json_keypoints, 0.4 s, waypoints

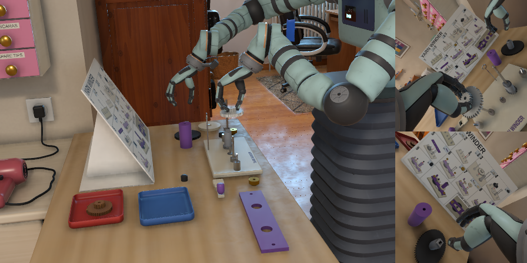R 544 -228 121, 0 0 -100, 100 3 0, 34, tips 13 16 104, 20 63 106, 5 63 105. L 437 29 168, 0 1 -100, -99 12 0, 14, tips 13 -24 104, 20 -52 105, 6 -50 105. Base. Camera 667 1201 529, -11 -94 -34, -99 14 -6
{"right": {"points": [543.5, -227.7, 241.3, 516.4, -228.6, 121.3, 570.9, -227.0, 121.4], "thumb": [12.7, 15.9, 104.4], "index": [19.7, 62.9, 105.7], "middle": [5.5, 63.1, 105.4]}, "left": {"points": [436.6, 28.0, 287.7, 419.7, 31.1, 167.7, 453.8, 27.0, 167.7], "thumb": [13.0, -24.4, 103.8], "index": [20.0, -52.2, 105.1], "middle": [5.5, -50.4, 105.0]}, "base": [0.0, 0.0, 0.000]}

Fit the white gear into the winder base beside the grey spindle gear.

{"right": {"points": [543.2, -226.2, 241.7, 515.8, -227.6, 121.7, 571.1, -225.8, 121.8], "thumb": [12.8, 16.0, 104.4], "index": [19.6, 62.8, 105.7]}, "left": {"points": [430.8, -11.0, 217.7, 421.3, -9.5, 97.7, 441.2, -11.6, 97.7], "thumb": [14.6, -40.4, 98.7], "index": [18.1, -41.3, 101.2], "middle": [5.2, -44.6, 102.5]}, "base": [0.1, 0.0, 0.001]}
